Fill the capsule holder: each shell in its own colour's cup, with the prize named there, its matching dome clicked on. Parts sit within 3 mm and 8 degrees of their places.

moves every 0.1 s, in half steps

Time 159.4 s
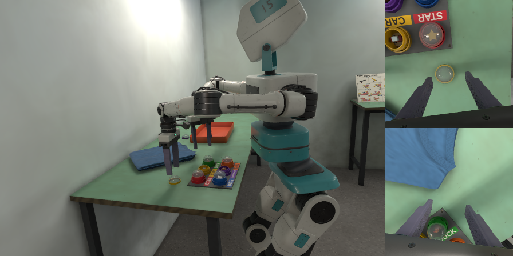C514 R502605563500600499588500547073e535529631 L468609498500600500471500404073e507530435

R470500607502462501500 L499522514
R470500607502462501500 L499510504
R470500607502460501500 L500506500
R470500607502460501500
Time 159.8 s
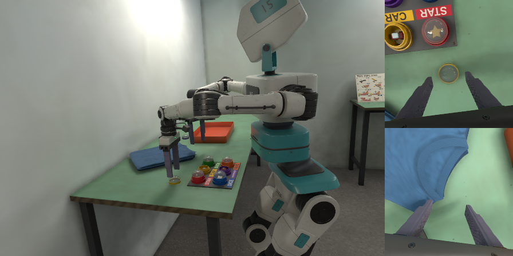C514 R497605584500600499574500567073e550532639 L468612500500600500471500404073e507531437

R470500607502462501500
R470500607502462501500
R470500607502462501500
R470502607500460500500
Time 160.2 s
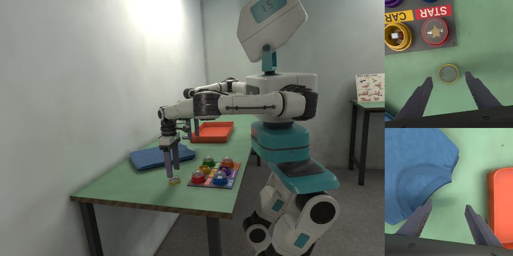C514 R491605607500600500552500585073e559535642 L468612500500600500471500404073e507531437

R470500607500460500500
R470500607502462501500
R470500607504462501500e493492495
R470500607502462501500
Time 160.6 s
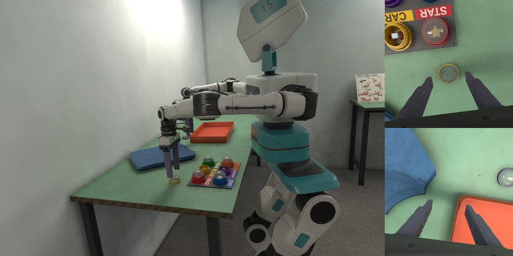C514 R485605634501600499522501598073e559535642 L468612500500600500471500404073e507531437

R468500606502462501500
R469502604502460501500
R469504604501460503500
R471514600502464501500
